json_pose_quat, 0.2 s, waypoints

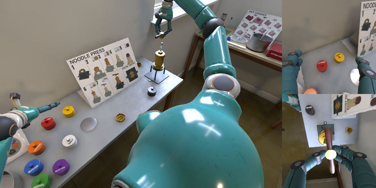R 499 -499 326, 4 -2 -100, 100 0 4, 15, tips 0 -15 144, 12 16 146, -12 18 146. L 552 246 198, 71 -38 -60, -47 -88 0, 126, tips 0 75 145, 12 -74 147, -12 -74 147. Base. Camera -2 208 691, 46 -51 -73, -71 -71 5
{"right": {"position": [0.499, -0.499, 0.326], "rotation": [0.020, 0.707, 0.707, 0.006], "gripper": 0.015, "thumb": [0.000, -0.015, 0.144], "index": [0.012, 0.016, 0.146], "middle": [-0.012, 0.018, 0.146]}, "left": {"position": [0.552, 0.246, 0.198], "rotation": [0.108, 0.866, -0.219, 0.436], "gripper": 0.126, "thumb": [0.000, 0.075, 0.145], "index": [0.012, -0.074, 0.147], "middle": [-0.012, -0.074, 0.147]}, "base": [0.000, 0.000, 0.000]}

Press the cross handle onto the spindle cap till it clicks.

{"right": {"position": [0.490, -0.496, 0.319], "rotation": [0.020, 0.707, 0.706, 0.004], "gripper": 0.000, "thumb": [0.000, 0.014, 0.128], "index": [0.012, -0.007, 0.135], "middle": [-0.012, -0.008, 0.134]}, "left": {"position": [0.553, 0.246, 0.198], "rotation": [0.106, 0.866, -0.218, 0.438]}, "base": [0.000, 0.000, 0.001]}
